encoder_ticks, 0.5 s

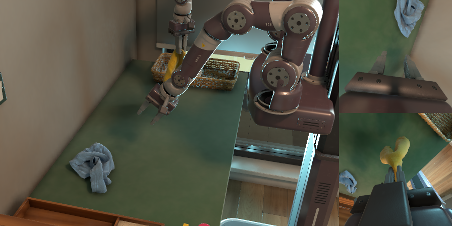R joints 8 14 34 91 0 41 38, 442 -247 1058, 1 -1 -100, -72 -70 0, 10. L joints -10 -10 95 66 -2 -7 -82, 478 116 957, 57 -10 -82, 82 -4 57, 48. Torso joints 802. Base. Camera 126 1312 1744, 19 -83 -53, -97 -24 2
2144,2203,2433,3084,2043,2514,2475,10,1937,1936,3126,2804,2027,1973,1110,48,802,0,0,2048

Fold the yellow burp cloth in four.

2062,2261,2399,3011,2049,2560,2713,6,1908,1922,3107,2876,1848,1863,1412,51,802,0,0,2048
